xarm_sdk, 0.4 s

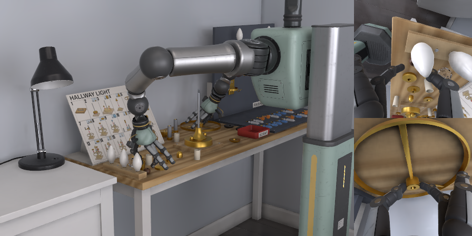R 732 -326 22, 51 6 -86, 0 100 7, 25, tips 0 -22 145, 23 93 137, 0 21 146, -23 91 139. L 425 375 46, 4 -20 -98, 99 15 0, 36, tips 0 28 145, 23 -103 129, 0 -26 146, -23 -102 129. Base. Camera -854 1641 630, 65 -73 -23, -75 -66 0
right.set_servo_cartesian([732.4, -326.1, 22.3, 175.2, 30.7, 177.4])
right.set_gripper_position(170)
right.move_thumb(0.0, -22.2, 144.7)
right.move_index(23.0, 93.0, 137.3)
right.move_middle(0.0, 20.7, 146.2)
right.move_ring(-23.0, 90.6, 138.7)
left.set_servo_cartesian([425.3, 374.6, 45.8, 179.7, 11.9, 98.8])
left.set_gripper_position(242)
left.move_thumb(0.0, 27.8, 144.6)
left.move_index(23.0, -102.6, 129.0)
left.move_middle(0.0, -25.8, 146.3)
left.move_ring(-23.0, -102.2, 129.2)
base.move(0.0, 0.0, 0.0)

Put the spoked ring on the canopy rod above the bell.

right.set_servo_cartesian([721.4, -311.3, 70.3, 175.1, 30.7, 177.4])
right.set_gripper_position(73)
right.move_thumb(0.0, -18.1, 143.7)
right.move_index(23.0, 88.5, 139.1)
right.move_middle(0.0, 13.8, 144.1)
right.move_ring(-23.0, 84.2, 141.5)
left.set_servo_cartesian([425.3, 374.6, 45.9, 179.7, 11.9, 98.8])
left.set_gripper_position(243)
left.move_index(23.0, -102.7, 128.9)
left.move_ring(-23.0, -102.3, 129.1)
base.move(0.0, 0.1, 0.0)
